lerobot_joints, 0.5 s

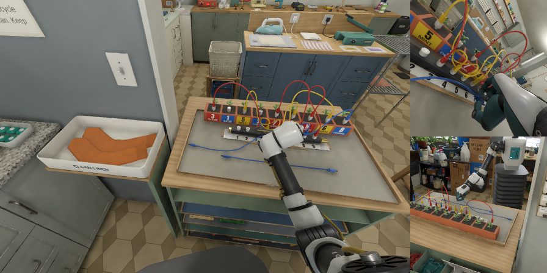R joints 13 25 97 -15 -74 35, 497 -481 92, 6 -32 -94, 78 -57 25, 1, tips 18 35 106, 19 58 107, 7 45 62, -10 42 56, -22 42 51. Torso joints 381. Base. Head -13 45. Camera 79 -23 644, 68 -16 -72, -23 -97 0
{"j1.pos": 13.3, "j2.pos": 25.2, "j3.pos": 97.1, "j4.pos": -14.9, "j5.pos": -74.4, "j6.pos": 35.3, "grip.pos": 1, "thumb_x.pos": 17.9, "thumb_y.pos": 34.9, "thumb_z.pos": 105.7, "index_x.pos": 19.0, "index_y.pos": 57.8, "index_z.pos": 107.5, "middle_x.pos": 6.8, "middle_y.pos": 44.9, "middle_z.pos": 62.5, "ring_x.pos": -10.4, "ring_y.pos": 42.3, "ring_z.pos": 56.0, "little_x.pos": -21.9, "little_y.pos": 42.1, "little_z.pos": 51.0, "t1.pos": 380.8, "forward.pos": 0.0, "left.pos": 0.0, "turn_left.pos": 0.0, "pan.pos": -13.0, "tilt.pos": 45.0}

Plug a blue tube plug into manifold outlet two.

{"j1.pos": 14.4, "j2.pos": 16.0, "j3.pos": 95.2, "j4.pos": -30.5, "j5.pos": -69.6, "j6.pos": 67.9, "grip.pos": 0, "thumb_x.pos": 18.4, "thumb_y.pos": 43.7, "thumb_z.pos": 101.4, "index_x.pos": 20.4, "index_y.pos": 48.9, "index_z.pos": 102.4, "middle_x.pos": 6.8, "middle_y.pos": 45.0, "middle_z.pos": 62.4, "ring_x.pos": -10.6, "ring_y.pos": 42.6, "ring_z.pos": 55.7, "little_x.pos": -21.5, "little_y.pos": 41.6, "little_z.pos": 51.6, "t1.pos": 380.8, "forward.pos": 0.0, "left.pos": 0.0, "turn_left.pos": 0.0, "pan.pos": -13.1, "tilt.pos": 45.0}
